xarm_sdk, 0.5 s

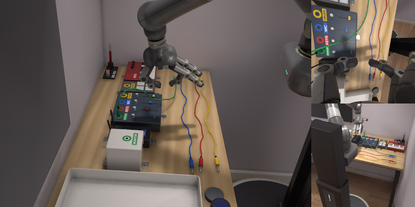R 567 99 988, -16 -21 -96, -97 -15 20, 27, tips 0 -26 158, 30 125 157, 0 25 160, -30 124 157. Base. Camera 435 1127 1564, 13 -83 -54, -98 -18 4
arm.set_servo_cartesian([567.3, 99.4, 987.7, 168.5, -10.1, -79.1])
arm.set_gripper_position(153)
arm.move_thumb(0.0, -26.2, 157.9)
arm.move_index(30.3, 124.6, 156.7)
arm.move_middle(0.0, 24.6, 160.1)
arm.move_ring(-30.3, 124.5, 156.7)
base.move(0.0, 0.0, 0.0)

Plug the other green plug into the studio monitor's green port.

arm.set_servo_cartesian([559.3, -17.3, 975.0, 168.3, -9.2, -85.5])
arm.set_gripper_position(152)
arm.move_thumb(0.0, -25.8, 157.6)
arm.move_index(30.3, 124.7, 156.7)
arm.move_middle(0.0, 24.6, 160.5)
arm.move_ring(-30.3, 124.3, 156.8)
base.move(-0.1, 0.0, 0.0)
